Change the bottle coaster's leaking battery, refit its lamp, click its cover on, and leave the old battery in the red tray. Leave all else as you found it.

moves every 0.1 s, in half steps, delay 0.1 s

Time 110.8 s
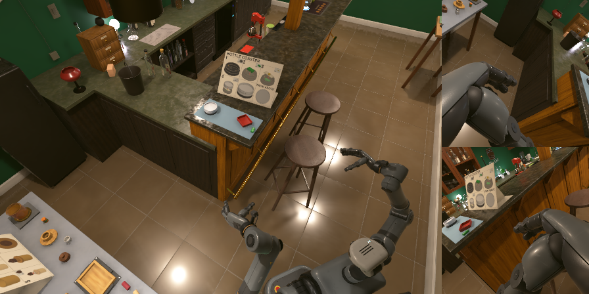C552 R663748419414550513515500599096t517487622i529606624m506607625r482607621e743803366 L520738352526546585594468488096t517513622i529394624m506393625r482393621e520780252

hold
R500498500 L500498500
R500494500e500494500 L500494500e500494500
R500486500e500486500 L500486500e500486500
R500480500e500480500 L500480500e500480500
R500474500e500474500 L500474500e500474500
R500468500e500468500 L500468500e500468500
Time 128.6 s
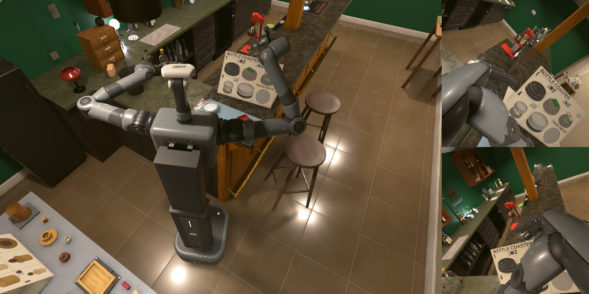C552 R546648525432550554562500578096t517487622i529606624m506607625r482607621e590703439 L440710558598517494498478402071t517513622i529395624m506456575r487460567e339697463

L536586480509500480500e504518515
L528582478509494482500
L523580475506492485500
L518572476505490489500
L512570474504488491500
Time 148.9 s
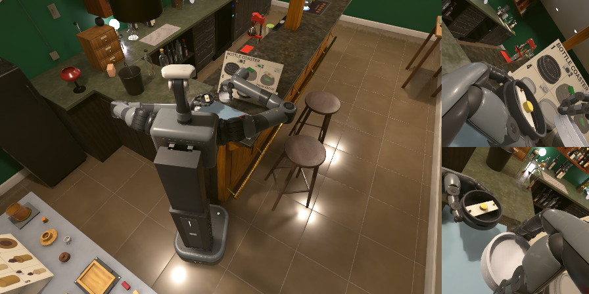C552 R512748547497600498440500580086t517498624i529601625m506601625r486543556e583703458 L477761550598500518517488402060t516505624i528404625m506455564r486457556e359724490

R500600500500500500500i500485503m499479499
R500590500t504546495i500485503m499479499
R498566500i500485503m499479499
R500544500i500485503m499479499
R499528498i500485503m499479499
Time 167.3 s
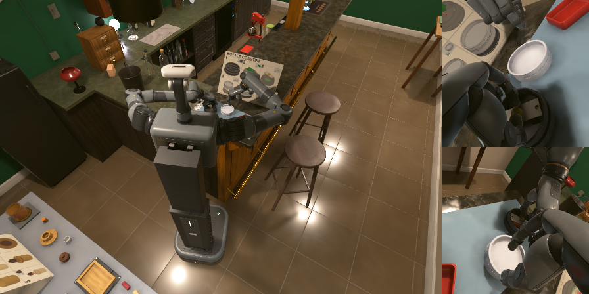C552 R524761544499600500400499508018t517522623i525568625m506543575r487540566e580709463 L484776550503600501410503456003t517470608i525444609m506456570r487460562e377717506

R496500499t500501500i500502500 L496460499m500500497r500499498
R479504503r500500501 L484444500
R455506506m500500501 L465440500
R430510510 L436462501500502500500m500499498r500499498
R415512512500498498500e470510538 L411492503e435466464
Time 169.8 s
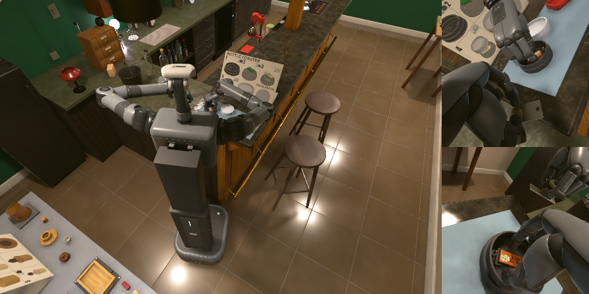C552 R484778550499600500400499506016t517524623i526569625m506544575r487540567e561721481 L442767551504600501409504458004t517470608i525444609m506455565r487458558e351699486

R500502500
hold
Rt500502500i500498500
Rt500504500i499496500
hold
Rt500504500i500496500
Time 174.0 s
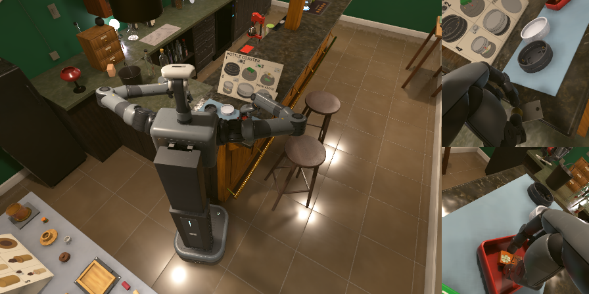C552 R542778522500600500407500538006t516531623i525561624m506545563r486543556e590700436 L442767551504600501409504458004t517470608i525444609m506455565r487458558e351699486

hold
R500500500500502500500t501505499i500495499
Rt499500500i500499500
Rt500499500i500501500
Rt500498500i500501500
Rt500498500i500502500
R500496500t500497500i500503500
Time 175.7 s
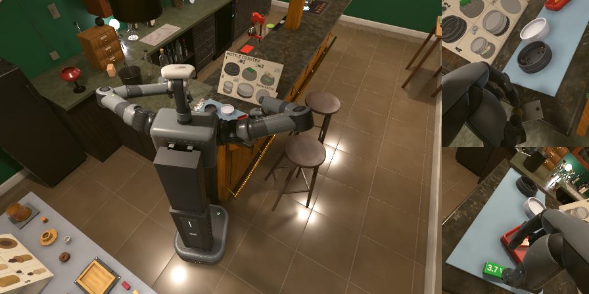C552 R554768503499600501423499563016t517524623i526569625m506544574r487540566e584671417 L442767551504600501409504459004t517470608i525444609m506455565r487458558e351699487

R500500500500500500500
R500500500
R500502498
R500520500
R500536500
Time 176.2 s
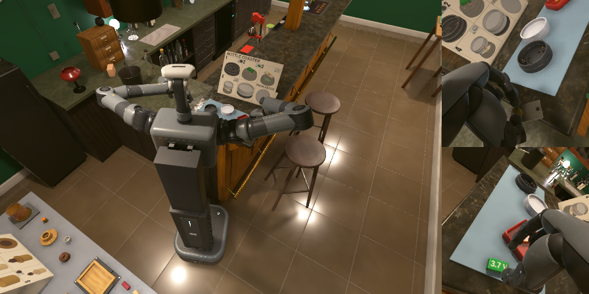C552 R555769502499600501423499564016t517524623i526569625m506544575r487540567e585671417 L442767551504600501409504459004t517470608i525444609m506455565r487458558e351699486

R500538500
R500530500500502500500
R500526500
R498522500
R500512500
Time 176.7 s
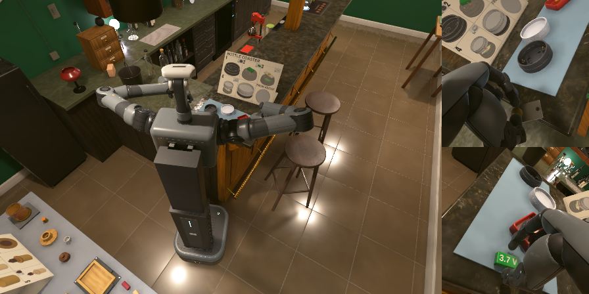C552 R555777503499600500424499565016t517524623i526569625m506544575r487540567e587676419 L442768551504600501409504459004t517470608i525444609m506455565r487458558e351699486

hold
R500500500
hold
Rt500502500i500498500
Rt500504500i500496500
Ri500496500
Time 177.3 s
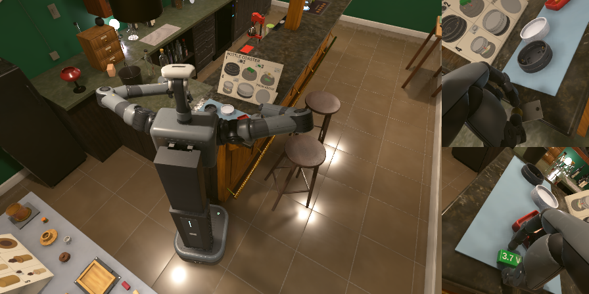C552 R555779503499600500424499565015t517525623i525568625m506544575r487540567e587677419 L442768551504600501409504459004t517470608i525444609m506455565r487458558e351699486

Ri500496500
Rt500503500i500496500
Ri500496500
Rt500503500i500495500
Rt500498501i500499500
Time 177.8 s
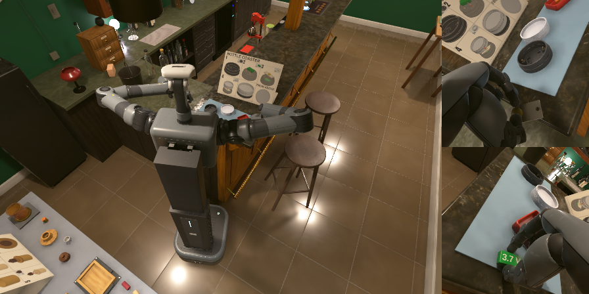C552 R555779503499600500424499565008t517529623i525563625m506544575r487540567e587677419 L442768551504600501409504459004t517470608i525444609m506455565r487458558e351699486

Rt500502500i500496499m500500499
Rt501507498i500493497m500500497r500500497
Rt501510497i499490496
R500498500m500500497r500500497 L499500496500498500500
R500488500t501510498i499491497m500500497r500500497 L501502478500484500500
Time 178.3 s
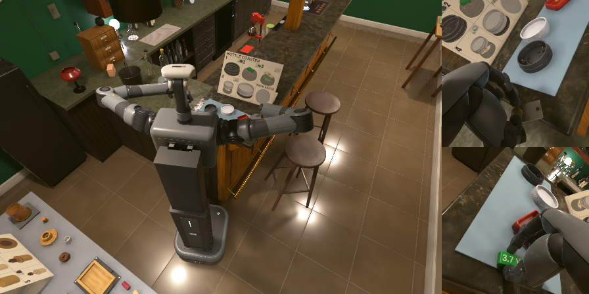C552 R555779503499600500424499565006t516529623i525560624m506544572r487540564e587677419 L442767551504600501409504459004t517470608i525444609m506455565r487458558e351699486

R498474500m500500497r500500497 L504502458500472500500
R496452499m500500497r500500497 L506500448500466500500
R491436504500498500500m500500497r500500497 L506500450500468500500
R463452524501490502500 L503500470500480500500
R431478547504480507500t503509498m500500497r500501497
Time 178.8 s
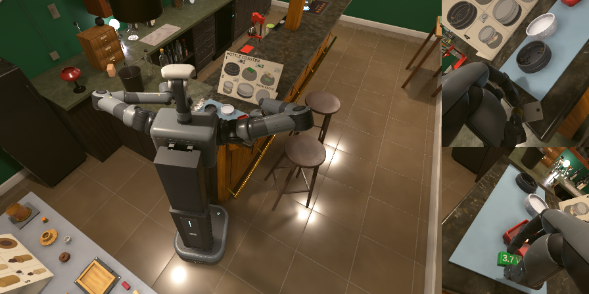C552 R554768504499600501423499564006t516530623i525560624m506544567r487540559e585671417 L443768540503600501422503438004t517470608i525444609m506455565r487458558e347700481

R417494560506476508500 L501502504
R417500564506476508500
R414500559506476508500m500501498r500501499e515588563
R412498557506476508500e505582571 Le501494502
R412498557507478506500e496580575
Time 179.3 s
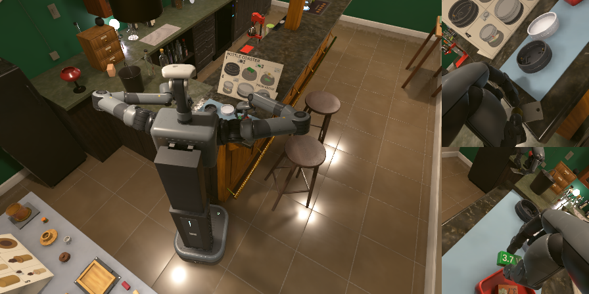C552 R531767519491600505411490545006t516530623i525560624m506544564r487542557e590691429 L444768540503600501423503437004t517470608i525444609m506455565r487458558e347700480

R412500557506478508500
R414500557506476508500
R414500559508476508500
R414500559508478508500
R414500557506478508500
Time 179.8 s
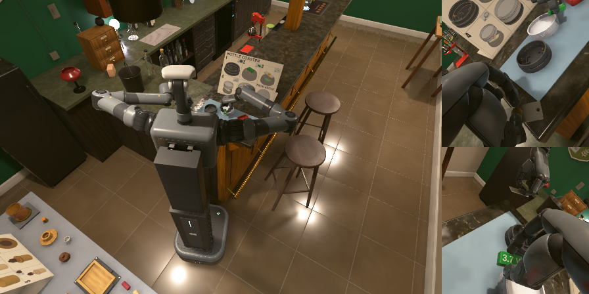C552 R507767535483598507405482524007t516530623i525560624m506545563r487542556e586711451 L443768540503600501423503437004t517470608i525444609m506455565r487458558e347699480

R414498557506478508500e441534582
R416500556507478506500
R434510542507484506500
R457518526505490503500
R482510514
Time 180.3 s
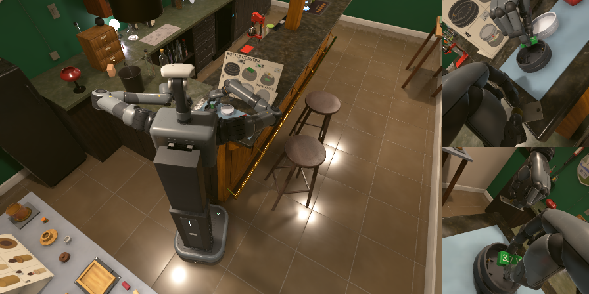C552 R485769550476597508403476504007t516530623i525560624m506545563r487542556e568722473 L443768540503600501423503437004t517470608i525444609m506455565r487458558e347699481

R497502503502498500500
R502500499
L500498498
R500502500
R500518500500504500500
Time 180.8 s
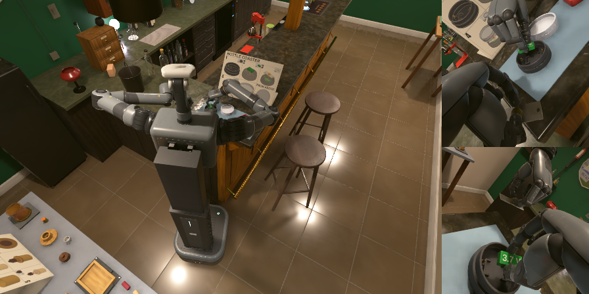C552 R485770550476597509403476503007t516530623i525560624m506545563r487542556e568723474 L443768540503600501423503437004t517470608i525444609m506455565r487458558e347699481

R498532500498506500500
R499530498
R500518498
R500510500
R500508500
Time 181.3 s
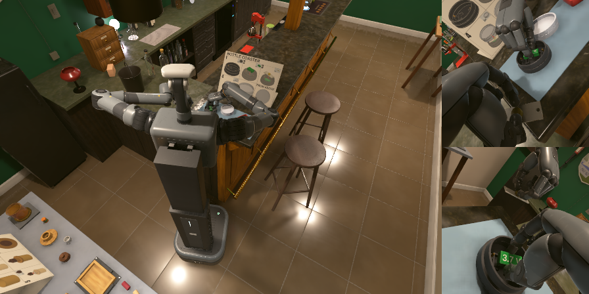C552 R484776550476597508403476506007t516530623i525560624m506545563r487542556e567725473 L443768540503600501423503437004t517470608i525444609m506455565r487458558e347699481

R500504498
R501502496498500500500
R502502499488500497500
R501504502479500495500
R501502504481500495500
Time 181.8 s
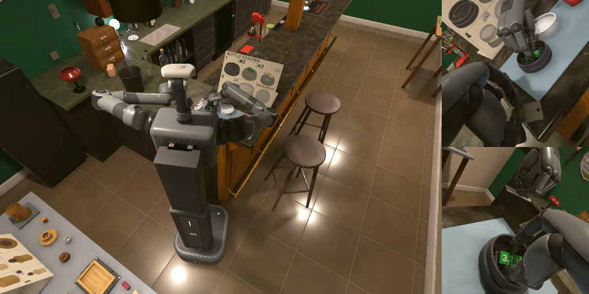C552 R485777549478597503403478507007t516530623i525560624m506545563r487542556e566725474 L443768540503600501423503437004t517470608i525444609m506455565r487458558e347699481

R499502504489500495500
R500502500497500487500
R499500498503500478500
R497500497507500473500e501470513
R496502499508500475500
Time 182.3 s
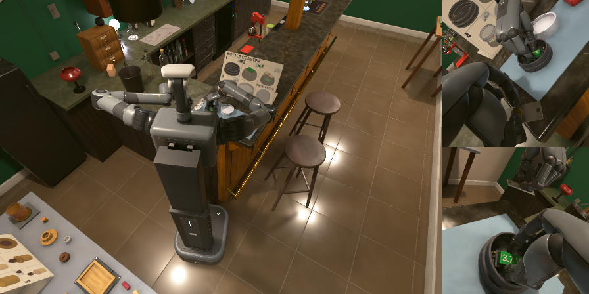C552 R485778550493600498401493509007t516530623i525560624m506545563r486542556e563721479 L443768540503600501423503437004t517470608i525444609m506455565r487458558e347699481

R498504501506500485500
R498506501501500494500
hold
hold
R500502498500502500500t502507498i500493498
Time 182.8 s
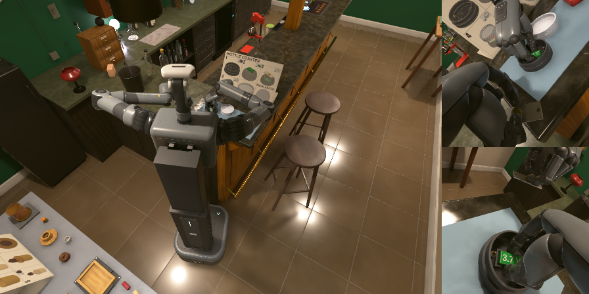C552 R485778550500600500400500508007t516530623i525560624m506545563r487542556e562719481 L443768540503600501423503437004t517470608i525444609m506455565r487458558e347699481

Rt501502499i500498499
Rt500499500i500501500
Rt500499500i500501500
R502502500500498500500t500498500i500502500
R502498500t500497500i500502500
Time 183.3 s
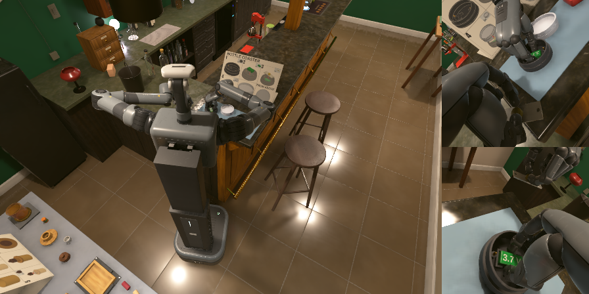C552 R485778550500600500400500509009t516528623i525562624m506545563r487542556e563719480 L443768540503600501423503437004t517470608i525444609m506455565r487458558e347699481

R500490500t500495500i500504500
R500478500t500497500i500503500
R500468500i500503500m500499505r500499504
R500462500500496500500m500500506r500499505
R500460500500494502500i500502500m500500506r500499505
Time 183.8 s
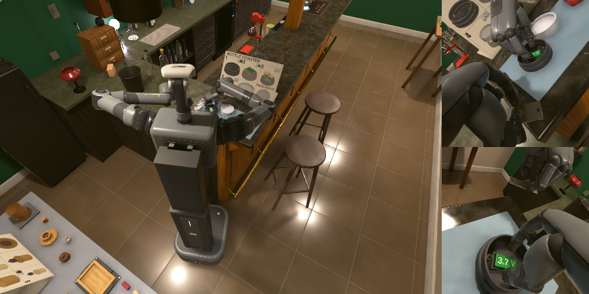C552 R485774550500600500400500508014t516525623i525566624m506544566r487541559e563718481 L443768540503600501423503437004t517470608i525444609m506455565r487458558e347699481

R500462500500496502500m500500506r500499506
R500478498m500500505r500499505
R500492500m500500504
Rm500500502r500500502
hold
R502500499500502500500t500496501i500504501
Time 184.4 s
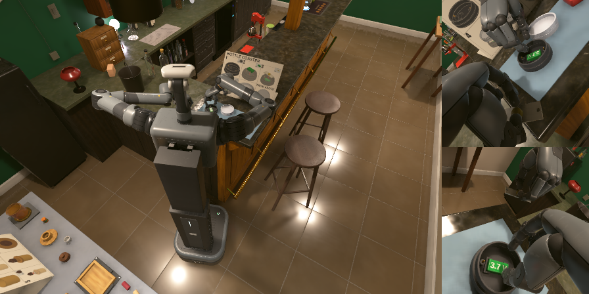C552 R485767550499600500400499506015t516524623i525568624m506544575r487540566e563715481 L443768540503600501423503437004t517470608i525444609m506455565r487458558e347699481

R515498497500514500500t501490501i501510501
R530496497500526500500t501485500i502515500e533486473
R540496495500534500500t501483500i502517500
R543496494500536500500t500482500i502517500
R541498493500536500500t500482500i502517500
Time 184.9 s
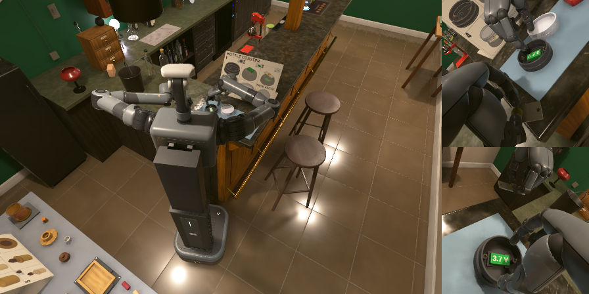C552 R491767549499600500403499525041t517508624i527586625m506544575r487540567e571713474 L443768540503600501423503437004t517470608i525444609m506455565r487458558e347699481

R538498497500536500500t500484498i501513499
R536498496500534500500i501509499
R538496497500534500500 L504500501
R538496495500536500500 L525500506
R540496495500536500500 L550500514498502501500
